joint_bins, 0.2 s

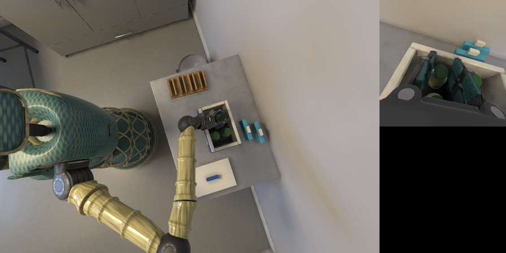R joints 115 31 61 121 40 62 101, 776 4 125, 80 15 -58, 18 -98 0, 38. Torso joints 541. Base. Camera 599 -111 1154, 0 8 -100, 99 -12 -1

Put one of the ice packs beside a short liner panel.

131 129 129 129 132 128 126 87 128 128 128 128
